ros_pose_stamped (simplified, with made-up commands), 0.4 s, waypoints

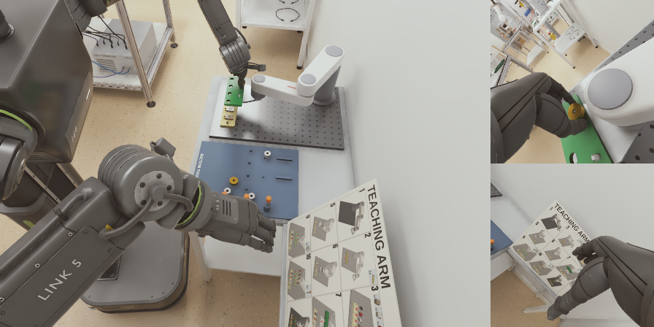R 443 -301 355, 1 0 -100, 100 0 1, 81, tips 13 -10 103, 18 89 104, 3 90 105, -11 90 102, -24 88 86. L 487 323 115, 0 -1 -100, -14 -99 1, 14, tips 14 -20 104, 13 -58 105, 5 -36 58, -8 -34 52, -18 -33 47. Base. Camera 439 -487 807, 5 57 -82, 100 -5 2
right_pose: {position: {x: 0.4433, y: -0.3011, z: 0.3552}, orientation: {x: 0.708, y: 0.706, z: 0.003, w: 0.002}}
right_gripper: {position: 0.0806}
right_thumb: {thumb_x: 0.0126, thumb_y: -0.0104, thumb_z: 0.1033}
right_index: {index_x: 0.0177, index_y: 0.0890, index_z: 0.1043}
right_middle: {middle_x: 0.0033, middle_y: 0.0896, middle_z: 0.1053}
right_ring: {ring_x: -0.0105, ring_y: 0.0899, ring_z: 0.1022}
right_little: {little_x: -0.0237, little_y: 0.0878, little_z: 0.0858}
left_pose: {position: {x: 0.4866, y: 0.3234, z: 0.1152}, orientation: {x: 0.998, y: -0.068, z: -0.002, w: 0.005}}
left_gripper: {position: 0.0144}
left_thumb: {thumb_x: 0.0136, thumb_y: -0.0203, thumb_z: 0.1044}
left_index: {index_x: 0.0132, index_y: -0.0584, index_z: 0.1049}
left_middle: {middle_x: 0.0054, middle_y: -0.0361, middle_z: 0.0577}
left_ring: {ring_x: -0.0082, ring_y: -0.0339, ring_z: 0.0522}
left_little: {little_x: -0.0178, little_y: -0.0333, little_z: 0.0468}
base: {forward: 0.0000, left: 0.0000, turn_left: 0.000}

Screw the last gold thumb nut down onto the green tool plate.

right_pose: {position: {x: 0.4430, y: -0.3006, z: 0.3554}, orientation: {x: 0.708, y: 0.707, z: 0.003, w: 0.002}}
right_thumb: {thumb_x: 0.0125, thumb_y: -0.0103, thumb_z: 0.1033}
left_pose: {position: {x: 0.4869, y: 0.3250, z: 0.1166}, orientation: {x: 1.000, y: 0.010, z: 0.001, w: -0.003}}
left_gripper: {position: 0.0143}
left_thumb: {thumb_x: 0.0137, thumb_y: -0.0201, thumb_z: 0.1044}
left_index: {index_x: 0.0131, index_y: -0.0583, index_z: 0.1049}
left_middle: {middle_x: 0.0054, middle_y: -0.0361, middle_z: 0.0591}
left_ring: {ring_x: -0.0082, ring_y: -0.0340, ring_z: 0.0528}
left_little: {little_x: -0.0175, little_y: -0.0333, little_z: 0.0468}
base: {forward: 0.0000, left: -0.0001, turn_left: 0.000}
